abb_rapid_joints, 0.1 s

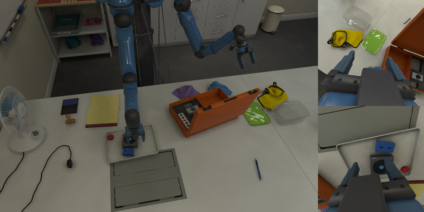R joints 22 37 66 0 -103 -4, 602 -430 99, 0 1 -100, -31 -95 -1, 76. L joints 30 24 119 17 -105 -16, 572 425 295, 64 4 -77, 6 -100 0, 94. Torso joints 642. Base. Camera 1293 -676 1182, -58 34 -74, 51 86 0
T_ROB_R: MoveAbsJ [22.4,36.9,65.8,0.3,-103.0,-4.3], vmax, fine, tool0;
T_ROB_R: g_MoveTo 76.4;
T_ROB_L: MoveAbsJ [30.0,23.6,118.6,17.4,-104.8,-16.3], vmax, fine, tool0;
T_ROB_L: g_MoveTo 94.0;
Set_torso [642.0];
Set_base [0.0,0.0,0.0];

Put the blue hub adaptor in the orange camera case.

T_ROB_R: MoveAbsJ [25.0,39.5,58.7,-0.2,-98.0,0.6], vmax, fine, tool0;
